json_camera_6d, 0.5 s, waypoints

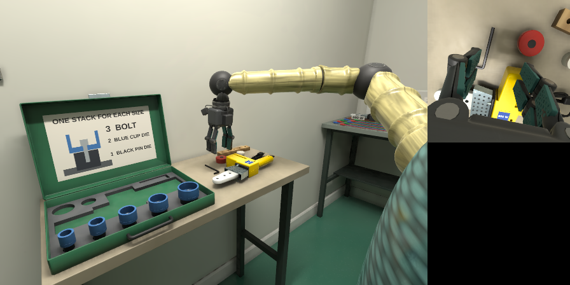R 22 15 844, -3 94 33, 79 -18 58, 62. Base. Camera 1142, -2 -96 -28
{"arm": {"position": [0.022, 0.015, 0.844], "rotation": [-0.607, -0.277, 0.745, 0.795, -0.180, 0.580], "gripper": 0.062}, "base": [0.000, 0.000, 0.000]}

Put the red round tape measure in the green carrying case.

{"arm": {"position": [0.045, 0.020, 0.904], "rotation": [-0.606, -0.299, 0.737, 0.794, -0.186, 0.578], "gripper": 0.066}, "base": [0.000, 0.000, 0.000]}
